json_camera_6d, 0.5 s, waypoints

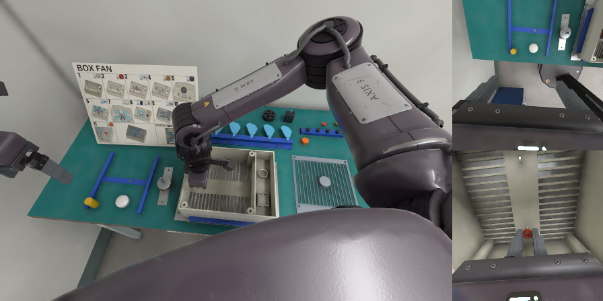R -76 102 642, 0 53 85, -10 84 -53, 17. L -381 48 388, 0 53 85, 99 10 -6, 110. Base. Camera 653, 0 -53 -85
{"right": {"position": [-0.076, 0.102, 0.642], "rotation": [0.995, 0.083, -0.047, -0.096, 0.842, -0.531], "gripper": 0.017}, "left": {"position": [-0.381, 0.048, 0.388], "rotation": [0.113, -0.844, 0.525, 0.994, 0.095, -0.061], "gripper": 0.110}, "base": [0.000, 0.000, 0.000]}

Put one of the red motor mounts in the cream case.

{"right": {"position": [-0.076, 0.108, 0.653], "rotation": [0.995, 0.084, -0.045, -0.095, 0.844, -0.528], "gripper": 0.007}, "left": {"position": [-0.381, 0.048, 0.388], "rotation": [0.113, -0.843, 0.525, 0.994, 0.096, -0.060], "gripper": 0.110}, "base": [0.000, 0.000, 0.000]}
